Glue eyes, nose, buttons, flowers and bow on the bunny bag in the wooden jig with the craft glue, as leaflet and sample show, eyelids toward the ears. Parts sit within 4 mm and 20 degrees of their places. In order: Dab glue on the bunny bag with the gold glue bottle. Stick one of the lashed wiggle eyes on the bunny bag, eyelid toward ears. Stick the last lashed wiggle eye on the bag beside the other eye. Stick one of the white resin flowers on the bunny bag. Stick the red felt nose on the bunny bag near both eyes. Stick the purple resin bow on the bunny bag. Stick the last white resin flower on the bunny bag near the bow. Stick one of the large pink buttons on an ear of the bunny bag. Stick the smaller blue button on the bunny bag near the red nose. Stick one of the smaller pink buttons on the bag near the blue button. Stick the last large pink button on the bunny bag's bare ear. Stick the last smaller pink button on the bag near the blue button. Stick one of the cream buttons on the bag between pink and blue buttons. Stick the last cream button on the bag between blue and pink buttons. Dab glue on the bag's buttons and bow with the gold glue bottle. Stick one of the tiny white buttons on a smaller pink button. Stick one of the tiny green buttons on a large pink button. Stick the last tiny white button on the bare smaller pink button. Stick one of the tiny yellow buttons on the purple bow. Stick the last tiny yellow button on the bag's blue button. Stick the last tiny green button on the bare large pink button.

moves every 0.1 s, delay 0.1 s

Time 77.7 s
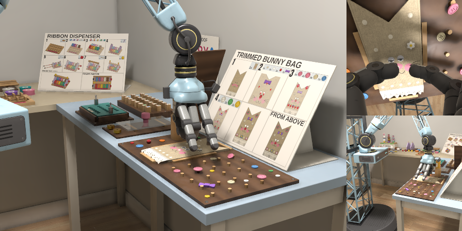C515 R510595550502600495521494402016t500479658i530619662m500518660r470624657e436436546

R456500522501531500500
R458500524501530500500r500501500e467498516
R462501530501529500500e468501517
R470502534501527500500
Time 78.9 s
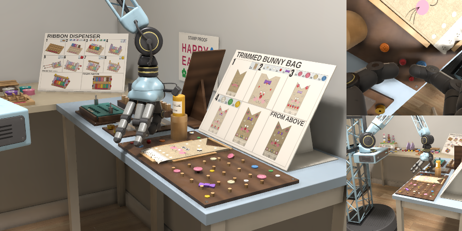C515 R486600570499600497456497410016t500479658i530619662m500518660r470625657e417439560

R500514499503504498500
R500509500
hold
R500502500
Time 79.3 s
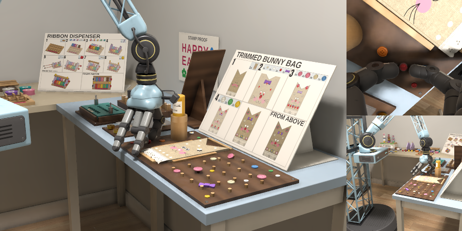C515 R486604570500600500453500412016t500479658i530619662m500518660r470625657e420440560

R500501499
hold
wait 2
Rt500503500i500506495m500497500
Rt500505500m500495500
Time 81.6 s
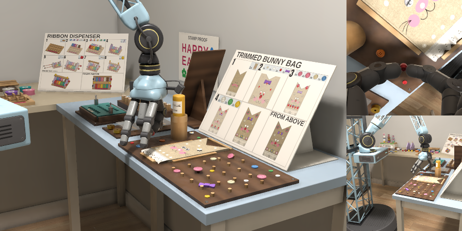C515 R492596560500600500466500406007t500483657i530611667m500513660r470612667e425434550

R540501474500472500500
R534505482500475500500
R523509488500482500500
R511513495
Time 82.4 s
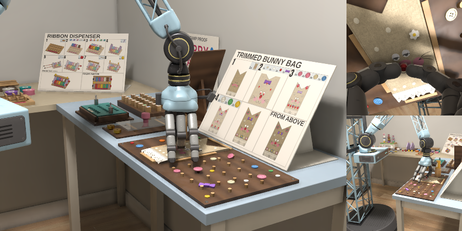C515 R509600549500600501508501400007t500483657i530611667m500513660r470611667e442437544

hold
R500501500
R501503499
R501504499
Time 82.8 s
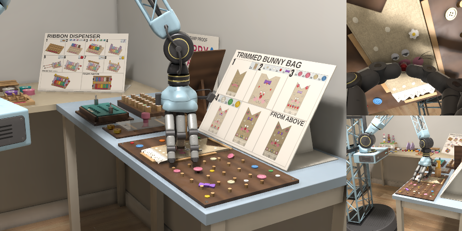C515 R509601549500600501508501400007t500483657i530611667m500513660r470611667e442438544

R500504500
hold
hold
R500500500
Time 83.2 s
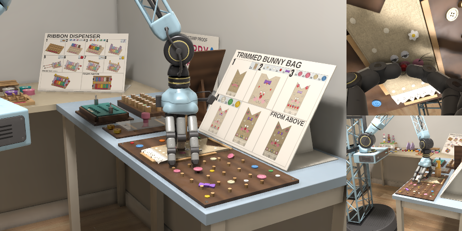C515 R509602549500600501508501400007t500483658i530611667m500513660r470611667e443438544

Rt500501500m500499500
R500499500t500499500m500501500
R500498500
R500493500t500498500m500502500
R500488498499500499500t500496500i500505497m500505500r500505497
R501490491496500499500i500509493m500505500r500509493
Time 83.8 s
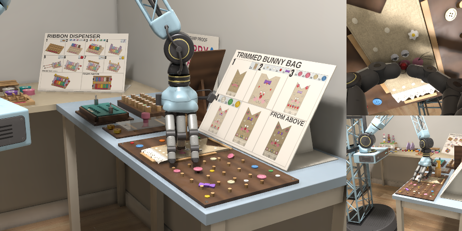C515 R509599549500600500508500400011t500481658i530612667m500515660r470612667e441437544

R502495484493500499500i500510492r500510492
R502501488494500500500i500508493r500508493
R501504495i500506496r500506496
R500505499
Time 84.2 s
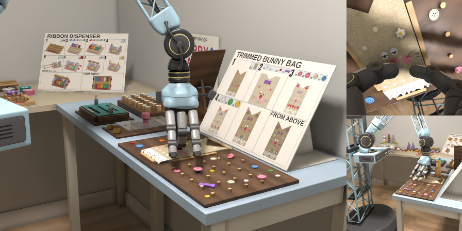C515 R510599544501600493508493401016t500479657i530623658m500519660r470623658e439438547

R500505500i500502499r500502499
hold
hold
R500496500t500500501
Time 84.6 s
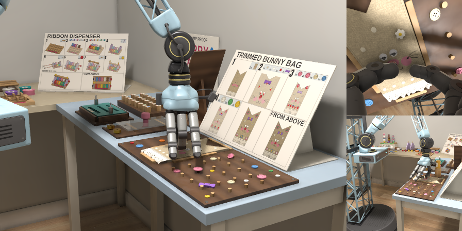C515 R510600544501600493508493401016t500479657i530625657m500519660r470625657e440439547

R500492498500499500500
R503489487500491500500
R506490474500482500500
R510493464501475501500
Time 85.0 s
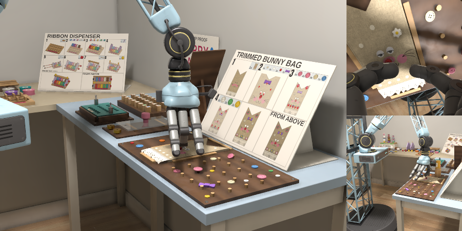C515 R511596539502600493521493402017t500479658i530625657m500519660r470624658e440435542

R511497459501472501500
R511499458501471501500
R510500459500471501500
R510500460500472500500
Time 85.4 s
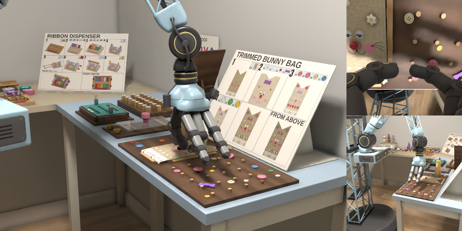C515 R516595522503600496559495420017t500479658i530625657m500519660r470624658e449430525

R510500461500473501500
R511499461501473501500
R511500462501473501500e515497465
R510501461500473501500
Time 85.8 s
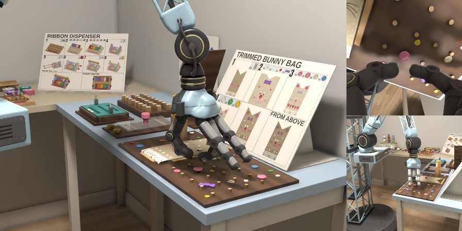C515 R520595506504600498586496449017t500479658i530625657m500519660r470624658e456429510

R510502462500473501500
R510504464500475501500
R507511473500482501500
R504515485500489500500
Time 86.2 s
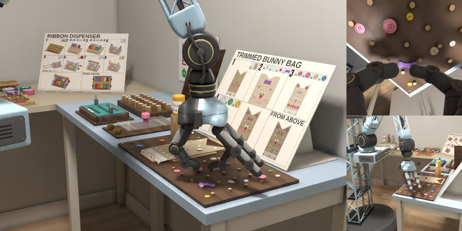C515 R524598491503600499598497482017t500479658i530625657m500519660r470624658e462430496

R502510494
R500503498500499500500
hold
hold
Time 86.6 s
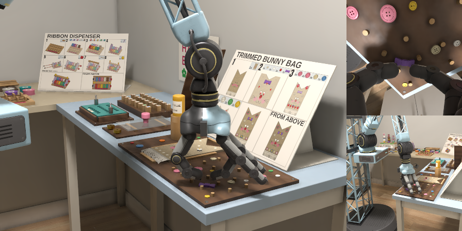C515 R525600490503600500599497486017t500479658i530625657m500519660r470624658e465431494

R500501499t500497500m500503500
R501502499t500494500m500506500
R501502499t500491500m500509500
Rt500491500m500509500
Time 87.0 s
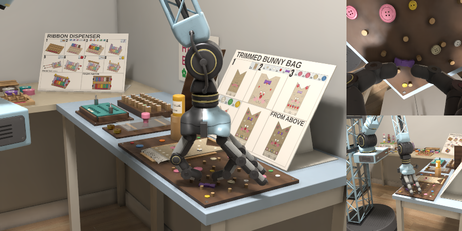C515 R525601489503600500599497486026t500474658i530625657m500524660r470624658e465432494

R500501500
R500502500
R500503500
R500504500
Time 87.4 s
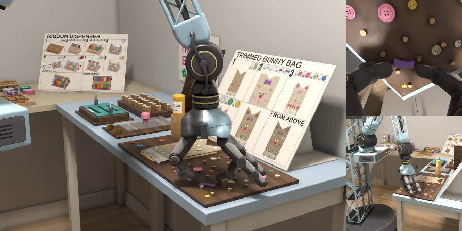C515 R525602489503600500599497486038t500468658i530625657m500530660r470624658e466432494

R500505500
R500506500
R499504500
R499503500
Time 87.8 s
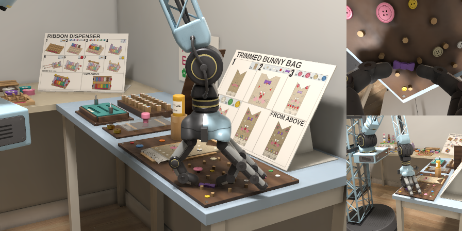C515 R525604489503600500599497486039t500468658i530625657m500530660r470624658e467434494

hold
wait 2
Rt500504500m500498500
Rt500507500m500495500
hold
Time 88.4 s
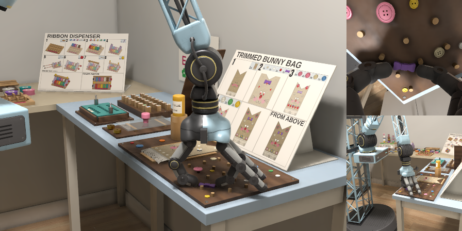C515 R525604489503600500599497486037t500469658i530625657m500529660r470624658e468434494

Rm500495500
Rt500498500m500499500
Rt500499499i500498502m500497499r500498501
Ri500496503r500496503
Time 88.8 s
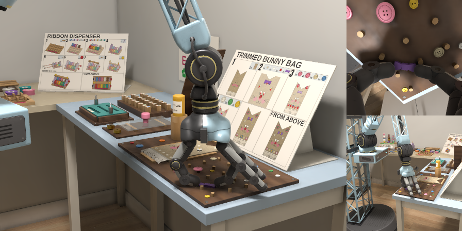C515 R525604489503600500599497486031t500472658i530624657m500526660r470623658e468434494

R500500500t500501499i500495504m500497499r500496503
Ri500496503r500499501
Ri500493505
Ri500493505
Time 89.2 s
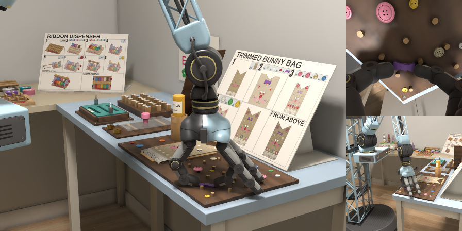C515 R525604489503600500599497486031t500471658i530619662m500526660r470617664e468434494

R500499500r500501499
R500496500i500497502
R500490501500501500500
R500482507500502500500i500499501r500499501
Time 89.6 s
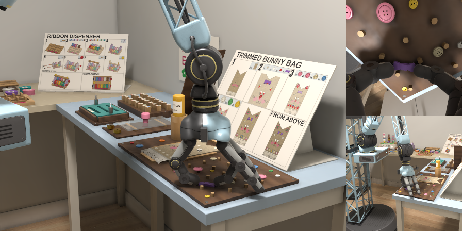C515 R525602489503600500599497486031t500471658i530613666m500526660r470617663e466433494

R500476515500504500500
R500482531500509500500
R500492546500514501500r500501499
R500499555500516501500
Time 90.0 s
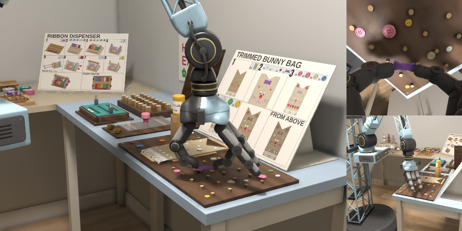C515 R525595501503600500596497473031t500471658i530613666m500526660r470617664e460430503

R500499555500516501500
R499499554500516500500
R500500555500515500500
R500501555501515500500
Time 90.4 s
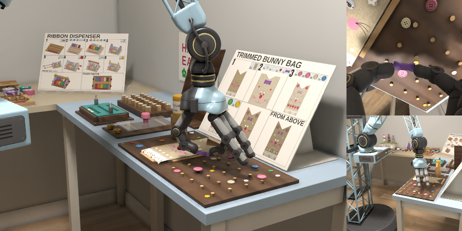C515 R524595525501600499587498451031t500471658i530613666m500526660r470615665e456433520

R500500554501516500500
R499501553501516500500
R500501553501515500500
R500504546501513500500
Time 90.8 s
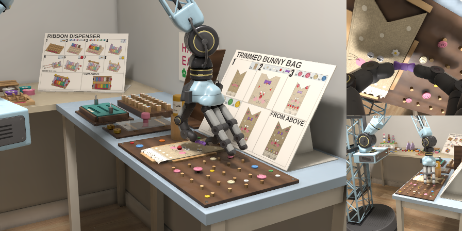C515 R524596547501600499574499432031t500471658i530613666m500526660r470615665e451437535

R500507535501510500500
R500510519
R500510506
R500506500501500500500
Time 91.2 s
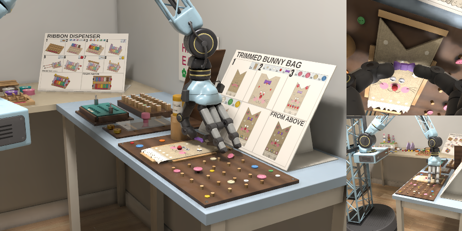C515 R524599557500600500567500426031t500471658i530613666m500526660r470615665e451441541

R500502499
hold
hold
R499502501500501500500
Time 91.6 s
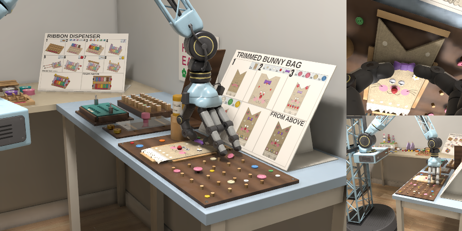C515 R524600557500600500567500426031t500471658i530613666m500526660r470615665e452442541

R498504501
R498504501
R499503500
R500503500
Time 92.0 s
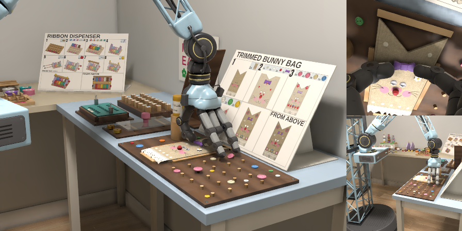C515 R524601557500600500567500425031t500471658i530613666m500526660r470615665e452442542

R500504500
hold
hold
hold
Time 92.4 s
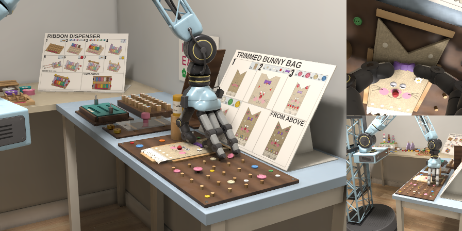C515 R524602557500600500567500425031t500471658i530613666m500525660r470615665e453443542

R500499500r500502499
Rt500501500m500499500r500501499
Rt500499500m500501500r500499500
R500498500r500499500
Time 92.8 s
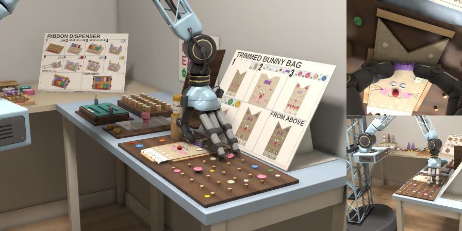C515 R524602557500600500567500425030t500472658i530613666m500525660r470615665e453443542

R500495500499500500500t500498500i500501499m500502500r500499501
R502492498t500497500i500505496m500504500r500503498
R511493489497500497500i500508494r500507495
R519496481495500495500i500509493r500508494
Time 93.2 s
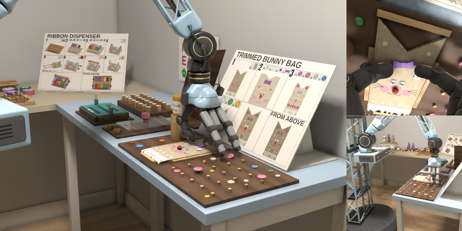C515 R525599555502600498566498425036t500469658i530617663m500529660r470617663e451442542

R514500486i500507495r500507494
R505503495i500504496
R501505499i500502498
R500505500r500503497
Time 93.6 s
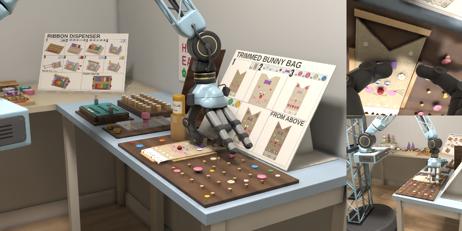C515 R529600552504600495566493425038t500468658i530623658m500530660r470622659e452443543

hold
hold
R499497500
R499490500
R500478500499497500500
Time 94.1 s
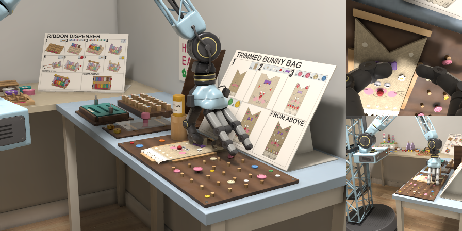C515 R529600552504600495566493425038t500468658i530624657m500530660r470622659e451443543

R501467500500492499500r500504496
R500458500501477499500
R499454500501461500500
R500457501501454500500
